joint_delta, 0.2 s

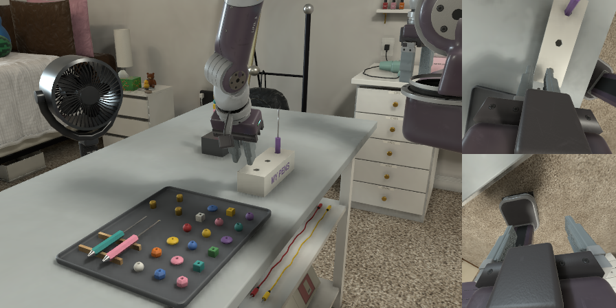R joints 18 7 21 128 0 24 -18, 314 -270 997, 0 0 -100, 0 -100 0, 94. L joints 13 39 33 91 70 28 -147, 469 186 863, 20 -40 -89, -92 -39 -3, 23. Torso joints 750. Base. Camera -163 826 1206, 68 -65 -35, -69 -72 -1

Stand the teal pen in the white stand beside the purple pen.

R500500500500500500501500 L512532408539308437665500 B500500500
